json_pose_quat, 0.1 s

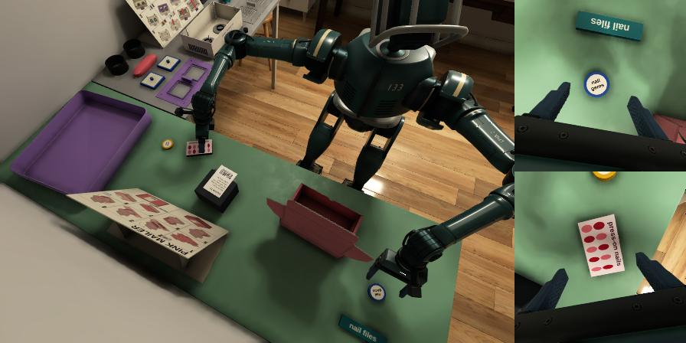R 471 -502 858, 15 -18 -97, -79 -62 -1, 104. L 607 305 865, 38 4 -92, 4 -100 -3, 88. Base. Camera 849 40 1720, -38 -28 -88, -53 85 -4
{"right": {"position": [0.471, -0.502, 0.858], "rotation": [0.047, 0.892, -0.436, 0.110], "gripper": 0.104}, "left": {"position": [0.607, 0.305, 0.865], "rotation": [0.019, -0.980, -0.015, -0.195], "gripper": 0.088}, "base": [0.000, 0.000, 0.000]}

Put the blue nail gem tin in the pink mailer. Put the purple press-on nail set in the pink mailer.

{"right": {"position": [0.477, -0.514, 0.833], "rotation": [0.047, 0.892, -0.436, 0.113]}, "left": {"position": [0.615, 0.310, 0.837], "rotation": [0.018, -0.980, -0.011, -0.195]}}
